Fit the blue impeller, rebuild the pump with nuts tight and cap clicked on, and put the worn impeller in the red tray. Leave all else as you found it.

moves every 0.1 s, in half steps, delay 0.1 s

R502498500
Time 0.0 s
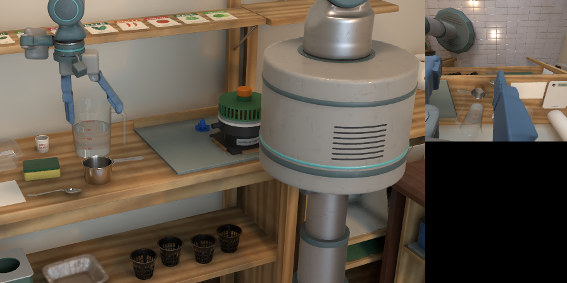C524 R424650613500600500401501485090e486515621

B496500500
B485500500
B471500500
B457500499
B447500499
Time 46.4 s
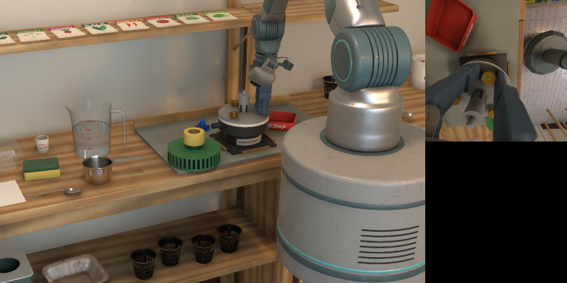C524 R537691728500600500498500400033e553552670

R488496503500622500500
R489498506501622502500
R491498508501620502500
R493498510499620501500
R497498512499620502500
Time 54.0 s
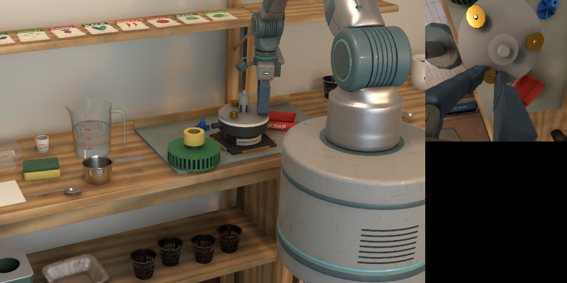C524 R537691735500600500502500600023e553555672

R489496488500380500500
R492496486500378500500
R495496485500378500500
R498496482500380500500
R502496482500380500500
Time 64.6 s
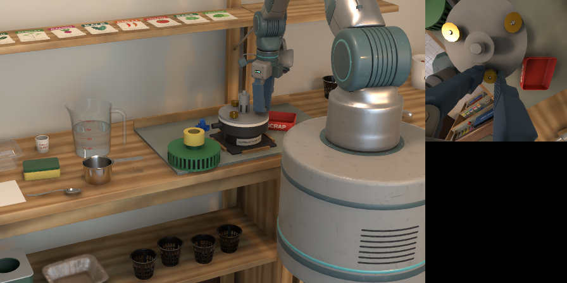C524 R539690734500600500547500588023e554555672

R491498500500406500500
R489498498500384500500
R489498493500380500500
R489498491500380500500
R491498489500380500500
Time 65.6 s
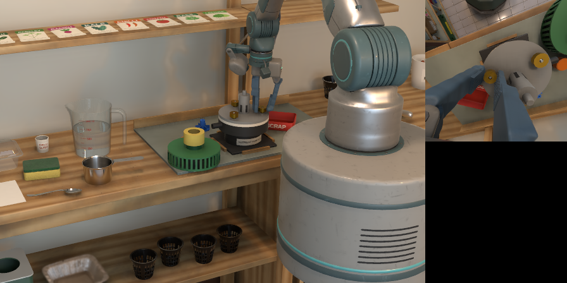C524 R534690732500600501400500506023e552554671

R507498482498380498500
R511496484499380498500
R512496486499380497500
R515496489500380497500
R516496491502380499500
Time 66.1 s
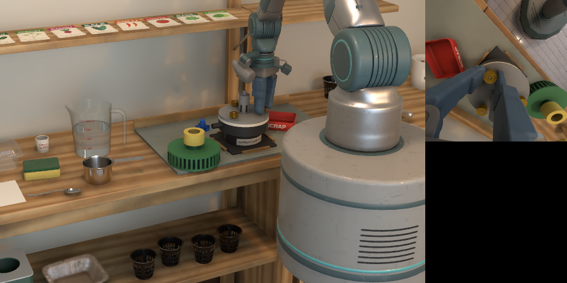C524 R535690729500600500450500413023e552552670

R515498496500380500500
R516498497500388498500
R510498498500428498500
hold
R505498498498496499500
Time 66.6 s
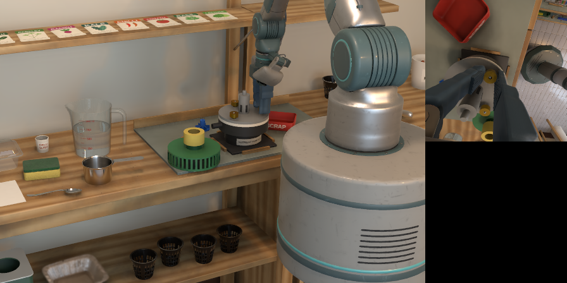C524 R538690729500600501534501406023e553551670

hold
hold
R503496497
R503492497
R503488497
R503486497
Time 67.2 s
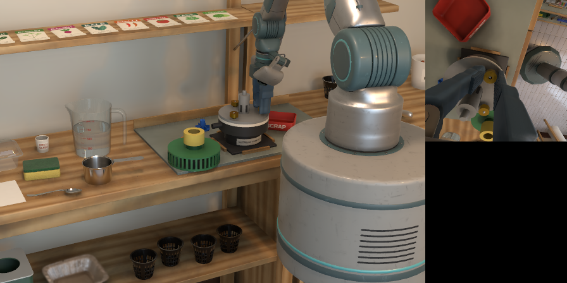C524 R538690729500600500535500406023e554551670

R503486497
R503486497
R503486499
R503488499
R503488497
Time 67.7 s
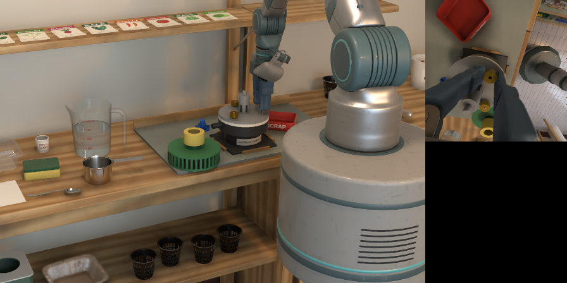C524 R538687729500600500535500406023e554550669

R503490497
hold
hold
hold
hold
R501486498
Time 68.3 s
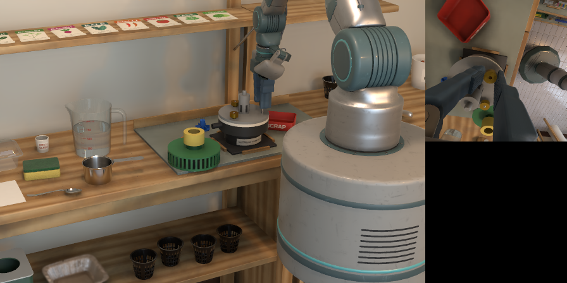C524 R538686729500600500534500406023e554549668

R501474496
R497466486
R491472471
R473488445
R454506423
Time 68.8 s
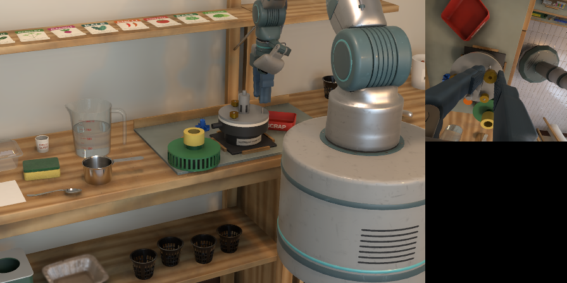C524 R538681727500600500534500406023e554544665

R433518422
R418522438
R410526456
R407528468
R414534473
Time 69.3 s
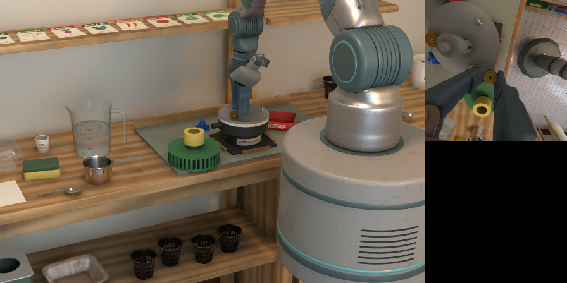C524 R519685710501600500534500406023e542543659

R423542476
R446556480
R466562488
R487552495
R499534497
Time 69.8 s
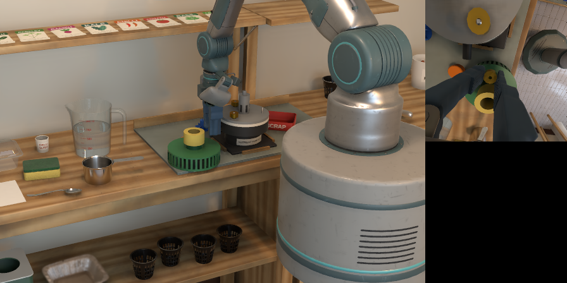C524 R501698705501600499534499406023e529554660

R503518499
R503508499
hold
R503498499
hold
hold
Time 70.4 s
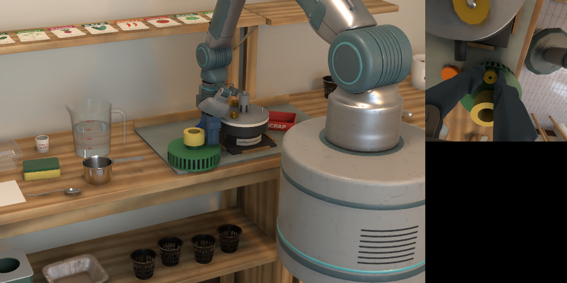C524 R501704705500600500534500406023e527559662

R503498499500500500510
hold
hold
hold
R502496494
R503496491
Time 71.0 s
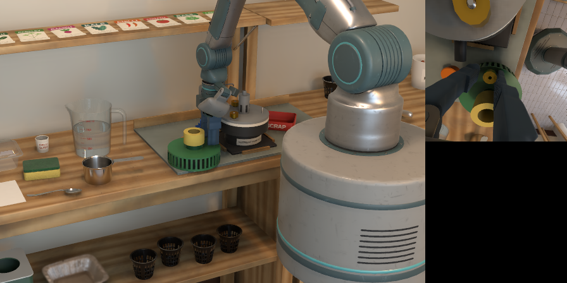C524 R501704705500600500534500406033e527559662

R505490491
R504482495
R503464499
R503442499
R501424498
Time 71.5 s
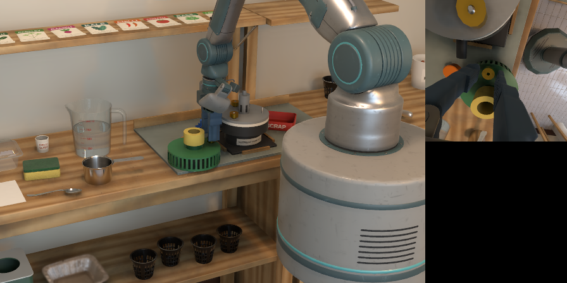C524 R501701704500600500534500406033e528555661

R501414498
R504414501500504500500
R507420511500514500500
R512440526500530500500
R516466543500548500500
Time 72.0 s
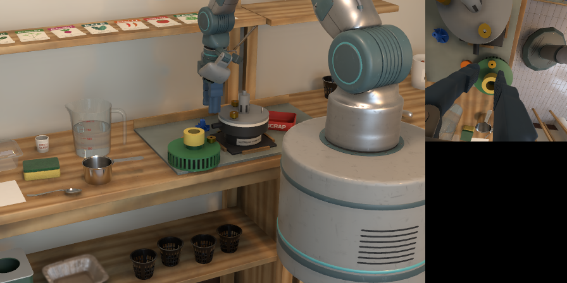C524 R502679705500600500528500404033e533542653

R521490557498562500500
R523506566498572500500
R524514571500578500500
R526516569502578500500
R525516568502578499500
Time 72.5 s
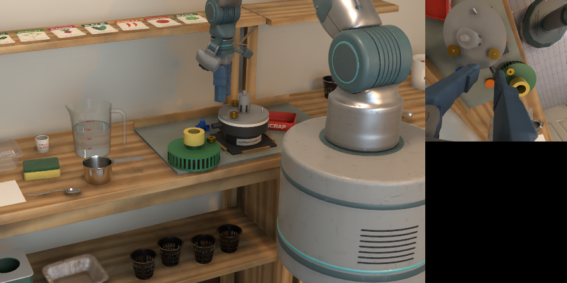C524 R507679722500600499467500406033e537546660

R525514568501578502500
R524514565501576502500
R524514563502570499500
R517510550501556499500
R513506534502538501500
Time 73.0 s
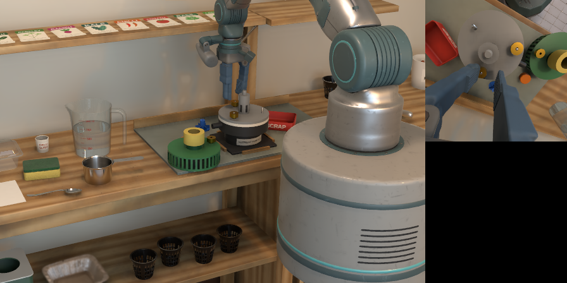C524 R513683739501600499415500447033e541558669

R507500516502520501500
R505498504502508501500
hold
hold
hold
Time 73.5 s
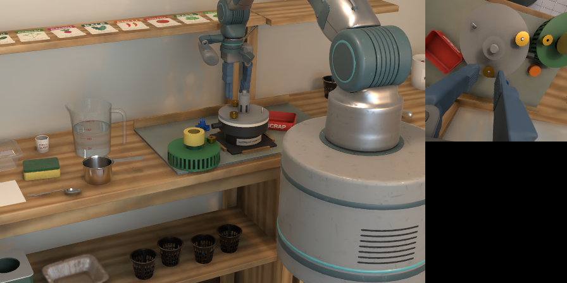C524 R514684743500600500409500460033e542562672

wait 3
R501508498
R501518498
R501524498
R502520501502500501500
R503516499
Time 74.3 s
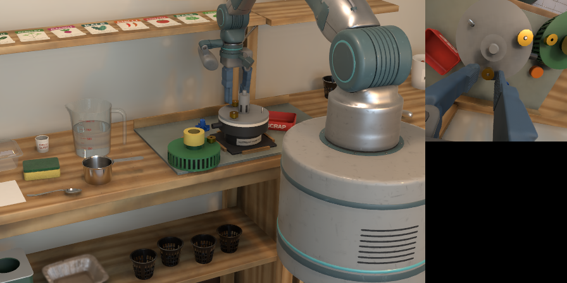C524 R514688743500600500409500459033e541564673

R503510497
R502506496
R503504499
R504502500
R506500501
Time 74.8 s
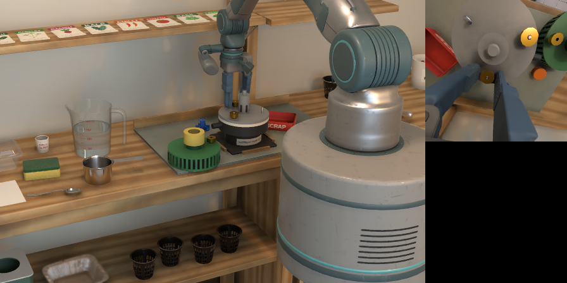C524 R514691743500600500409500459033e541566673

R506498501
hold
hold
R504498500500500500485
hold
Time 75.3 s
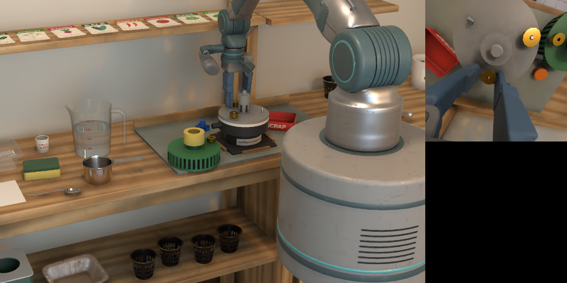C524 R514691743500600500409500459033e542567674

hold
hold
hold
R502498496501500498493
R502498496501500498504
hold
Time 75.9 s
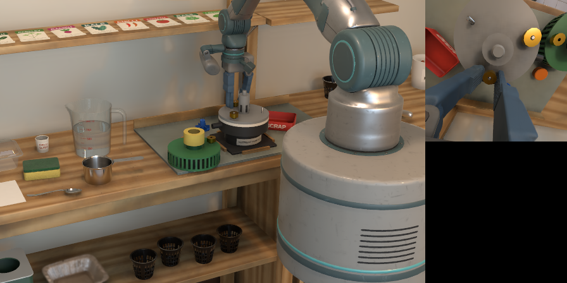C524 R515691744500600500409500460024e542567674

hold
hold
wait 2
R505496494500454500500
R509496491502408501500
R511496490503388499500
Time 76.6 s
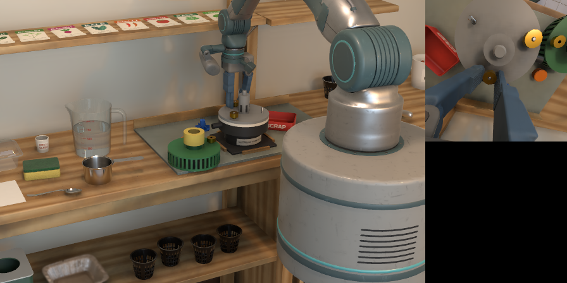C524 R515691743500600500414500449025e542567674

R512496492501390499500
R512496496500388497500
R512496497501388497500
R512496499502388500500
R512498502502388500500
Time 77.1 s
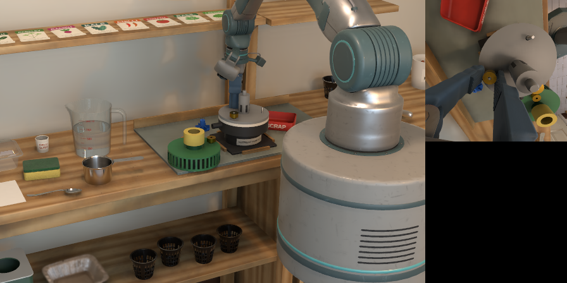C524 R517691742500600500498500400025e543565673

R511496504502388502500
R510496506503388499500
R509496508503388499500
R507496510503388500500
R503496512503386501500
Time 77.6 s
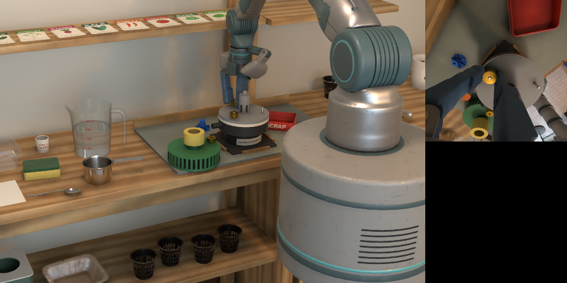C524 R520691743500600499584499445024e544565674

R501496513503394501500
R499496508502432502500
hold
hold
hold
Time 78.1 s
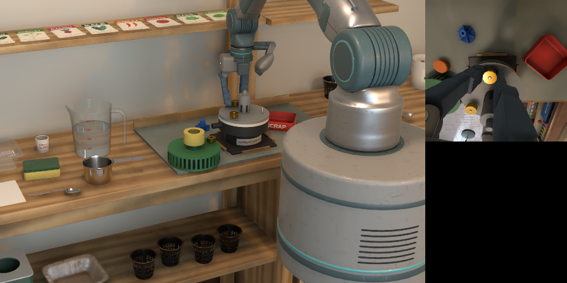C524 R521691745501600499599500514025e545567675

R500498498500500500500
hold
hold
hold
R502496498500500500500
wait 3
R500498498500500500510
R500498498500500500508
hold
hold
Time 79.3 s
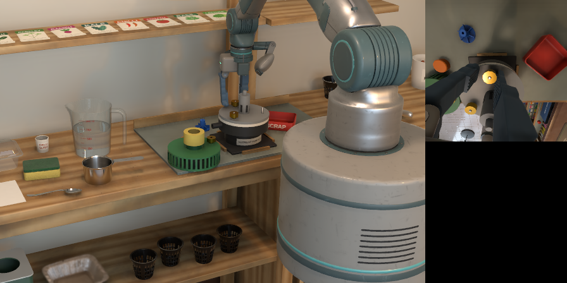C524 R521691745501600499599500515034e545567675

R501496496502512500500
R501496492502554502500
R501496488500596502500
R500496486500616500500
R497498486500618500500
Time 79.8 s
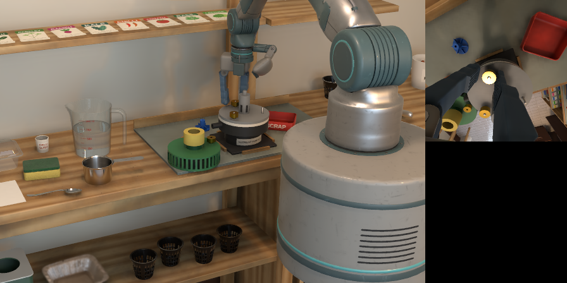C524 R521691744500600500595500468033e545565674

R492498486500618500500
R490500483498620501500
R486496488500620500500
R487496495499618502500
R485498500499618502500
